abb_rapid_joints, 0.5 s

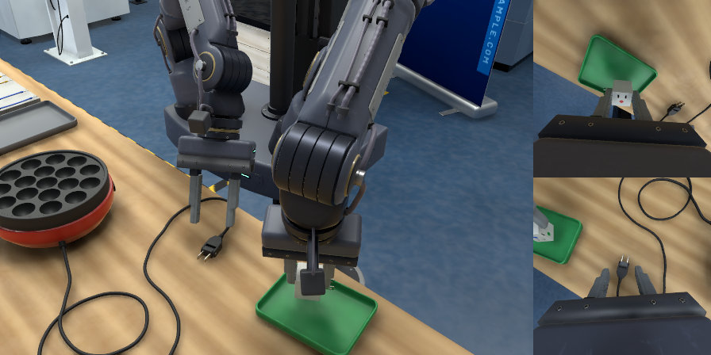R joints -60 48 -7 99 -41 28 58, 398 195 58, 43 25 -87, 50 -87 0, 44. L joints 21 26 0 88 -17 76 16, 413 384 68, -23 -13 -96, 50 -87 0, 34. Torso joints 417. Camera 813 628 552, -64 -51 -58, -63 78 1
T_ROB_R: MoveAbsJ [-60.3,48.5,-6.9,98.6,-41.1,27.7,57.6], vmax, fine, tool0;
T_ROB_R: g_MoveTo 44.4;
T_ROB_L: MoveAbsJ [21.5,25.5,0.1,87.8,-16.8,75.5,16.3], vmax, fine, tool0;
T_ROB_L: g_MoveTo 34.1;
Set_torso [417.0];

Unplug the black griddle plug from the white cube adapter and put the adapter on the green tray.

T_ROB_R: MoveAbsJ [-63.5,36.6,-4.4,104.2,-38.1,35.7,56.4], vmax, fine, tool0;
T_ROB_L: MoveAbsJ [22.6,28.1,-0.5,88.8,-16.9,71.8,16.0], vmax, fine, tool0;
T_ROB_L: g_MoveTo 58.1;
